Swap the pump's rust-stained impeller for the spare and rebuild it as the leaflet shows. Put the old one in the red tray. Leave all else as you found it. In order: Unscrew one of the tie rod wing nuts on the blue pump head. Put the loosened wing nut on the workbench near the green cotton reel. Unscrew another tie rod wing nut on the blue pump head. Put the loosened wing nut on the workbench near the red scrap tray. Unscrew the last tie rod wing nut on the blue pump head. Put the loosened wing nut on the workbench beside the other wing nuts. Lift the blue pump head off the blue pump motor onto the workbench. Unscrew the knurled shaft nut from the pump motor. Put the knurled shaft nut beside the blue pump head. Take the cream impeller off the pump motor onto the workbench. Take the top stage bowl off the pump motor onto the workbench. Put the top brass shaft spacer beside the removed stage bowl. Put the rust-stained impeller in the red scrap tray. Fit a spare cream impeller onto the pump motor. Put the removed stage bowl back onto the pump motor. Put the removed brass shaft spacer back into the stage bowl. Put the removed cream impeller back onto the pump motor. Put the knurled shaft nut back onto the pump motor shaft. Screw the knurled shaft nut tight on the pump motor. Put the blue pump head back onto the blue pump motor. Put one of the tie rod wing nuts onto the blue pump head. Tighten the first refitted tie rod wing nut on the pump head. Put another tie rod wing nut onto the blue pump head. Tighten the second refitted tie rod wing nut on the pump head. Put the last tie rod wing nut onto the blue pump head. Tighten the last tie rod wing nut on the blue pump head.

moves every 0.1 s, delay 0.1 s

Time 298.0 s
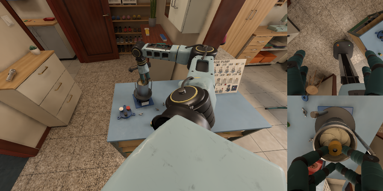C550 R501618387517599501493500600020t518482631i519519632m481506627r481494627e556556346 L391537249500600500555500583112t519566631i519434631m481434631r481566631e417501180 E443550

R497499488500582499500i499475489
R494499489500582500500i498476489
R492499491500582500500i498476489
R491499493500581500500i498475489
R490499495500577500500i498475489
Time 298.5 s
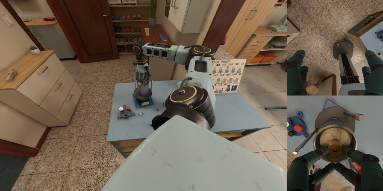C550 R498618383509599486585500552020t518482631i519519631m481506627r481494627e555557347 L391537250500600500555500583112t519566631i519434631m481434631r481566631e417501180 E443550

R493499497500557500500i498475489
R496499498500534500500i498475489
Ri498475489
Ri498476489
Ri498476489
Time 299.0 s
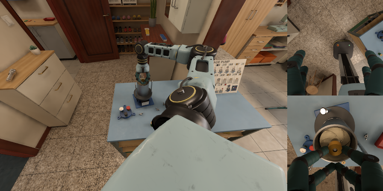C550 R497618383501598483600499504020t518482631i519519631m481506627r481494627e557556346 L391537250500600500555500583112t519566631i519434631m481434631r481566631e418501180 E443550

R500499499i498475489
Ri498475489
Rt500511496i498481493m500493497r500507497
Rt500504499i499493498m500498499r500502499
Rt500499500i500501500m500501500r500499500
Rt500497500i500503500m500503500r500497500
Rt500495500i500505500m500505500r500495500
Rt500495500i500504499m500511502r500489502
Rt500498500i500502499m500512503r500488503
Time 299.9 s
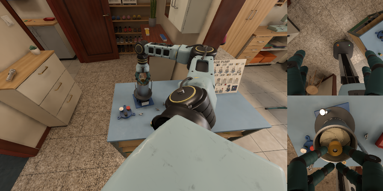C550 R496618383501599483600500504031t518476631i519523632m481512628r481488628e557556346 L391537249500600500555500583112t519566631i519434631m481434631r481566631e418501180 E443550

Rt500501500m500510503r500490503
R501499499500496500500i500499500m500506502r500493502
R504499499500476500500m500504501
R507499501500452501500
R509499502500433500500
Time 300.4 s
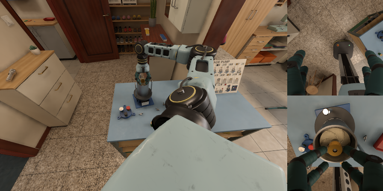C550 R497618383504599483597500524030t518477631i519523631m481522631r481478631e556556346 L391537249500600500555500583112t519566631i519434631m481434631r481566631e418501180 E443550

R509499504500424500500
R508499506500420500500
R506499507500419500500
R504499508500419500500
R502499509500419500500
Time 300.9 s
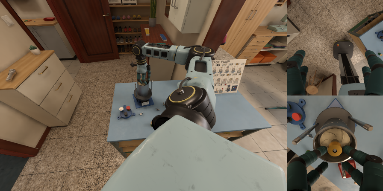C550 R500618386516599495528500596029t518477631i519523631m481523631r481477631e556557347 L391537249500600500555500583112t519566631i519434631m481434631r481566631e418501180 E443550

R500499509500419499500
R497499509500419500500
R495499508500419500500
R494499507500419500500
R492499504500419500500
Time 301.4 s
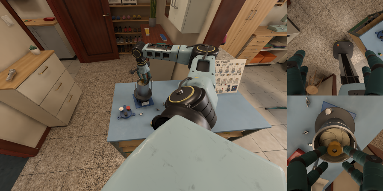C550 R499618390513599511435500576029t518477631i519523631m481523631r481477631e558555346 L391537249500600500555500583112t519566631i519434631m481434631r481566631e418501180 E443550

R491498503501419500500
R490499500501418500500
R489499498501418500500
R490499496500419500500
R490499494500419500500
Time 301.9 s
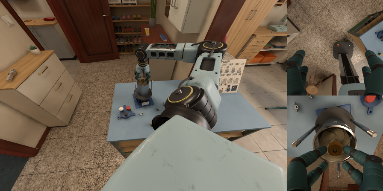C550 R495618391496599517403500477029t518477631i519523631m481523631r481477631e562551343 L391537249500600500555500583112t519566631i519434631m481434631r481566631e418501180 E443550

R493498492500419500500
R494498490500419501500
R496498489500419501500
R498499488500419501500
R500499488500418501500
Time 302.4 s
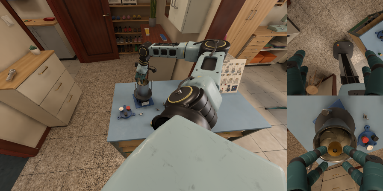C550 R492618388483599502486500401029t518477631i519523631m481523631r481477631e563550342 L391537249500600500555500583112t519566631i519434631m481434631r481566631e417501180 E443550

R501499489500422501500t500505500i500495500m500496500r500505500
R502499491500443501500
R502499494500466501500t500505500i500495500m500496500r500505500
Rt500501500i500499500m500496500r500505500
Rm500496500r500505500
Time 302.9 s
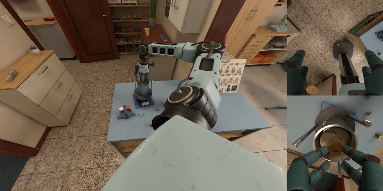C550 R492618385485598490553500416022t518481631i519520631m481519631r481482631e561552344 L391537249500600500555500583112t519566631i519434631m481434631r481566631e418501180 E443550

Rm500496500
R500499498t500505499i500493498m500496499r500504499
Rt500511497i500485495m500489496r500510496
Rt500515494i500478491m500483492r500517491
Rt500515494i500478491m500485493r500515492
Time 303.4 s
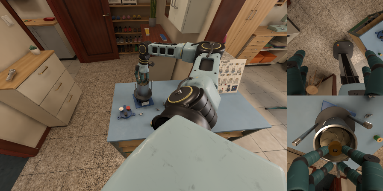C550 R493618385485598490556500417020t518482631i519519631m481510629r481491629e561552344 L391537249500600500555500583112t519566631i519434631m481434631r481566631e418501180 E443550

R500499499501504500500t500516494i500477491m500489495r500511495
R499499501501525499500i500477490
R498499504500548499500e505498498
R499499507500567500500r500510495e507498497
R500499508500576500500
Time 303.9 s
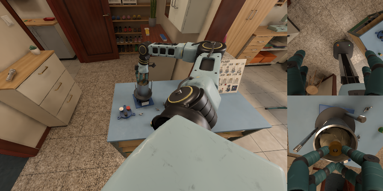C550 R492618386484599497520500402019t518483631i519518631m481506628r481495627e562551343 L391537249500600500555500583112t519566631i519434631m481434631r481566631e418501180 E443550

R502499509500580500500
R504499508500581500500
R506499507501581500500
R508499506501581500500
R509499504501582500500
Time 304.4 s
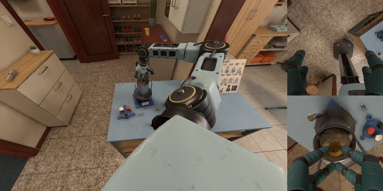C550 R494618390489599513423500436019t518483631i519518631m481506628r481495627e563550342 L391537249500600500555500583112t519566631i519434631m481434631r481566631e418501180 E443550

R510499502501582501500
R511499500501582500500
R511499498501582500500
R510499495500582500500
R509499493501582500500
